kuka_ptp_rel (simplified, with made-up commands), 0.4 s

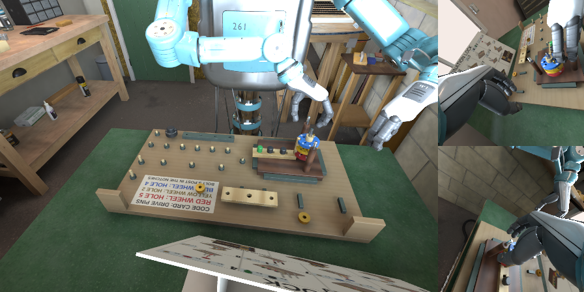R joints 73 2 -90 95 48 -54 30, 371 177 935, 3 8 -100, 35 93 8, 51, tips 15 14 125, 24 80 126, 7 80 126. L joints 34 47 -13 99 73 -82 -31, 493 312 971, 0 0 -100, -64 77 0, 28, tips 15 -25 125, 24 -68 126, 6 -68 125. Torso joints 344. Base. Camera 925 5 1306, -74 -12 -66, -14 99 -3

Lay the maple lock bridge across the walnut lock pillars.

R: PTP_REL {A1 2.64, A2 2.20, A3 3.59, A4 2.50, A5 -1.00, A6 -6.44, A7 7.52}
R: GRIP(51.7)
L: GRIP(27.5)
